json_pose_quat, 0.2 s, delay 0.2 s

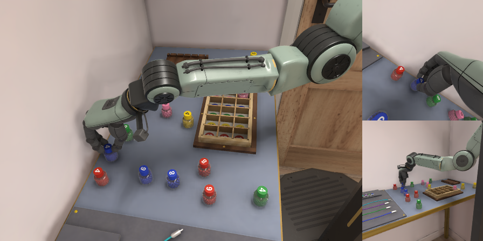R 133 722 52, 8 17 -98, 40 90 19, 13, tips 18 38 149, 31 70 151, 8 70 150, -13 49 74. Base. Camera -350 592 574, 70 -9 -71, -21 -97 -8
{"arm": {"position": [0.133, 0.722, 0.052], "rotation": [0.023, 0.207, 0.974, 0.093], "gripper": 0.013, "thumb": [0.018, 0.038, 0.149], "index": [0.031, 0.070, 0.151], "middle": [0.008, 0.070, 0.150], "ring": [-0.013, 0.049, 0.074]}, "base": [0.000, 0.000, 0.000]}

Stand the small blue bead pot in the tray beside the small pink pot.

{"arm": {"position": [0.135, 0.707, 0.105], "rotation": [0.022, 0.200, 0.975, 0.095], "gripper": 0.000, "thumb": [0.021, 0.050, 0.146], "index": [0.030, 0.063, 0.149], "middle": [0.008, 0.066, 0.148], "ring": [-0.013, 0.050, 0.069]}}
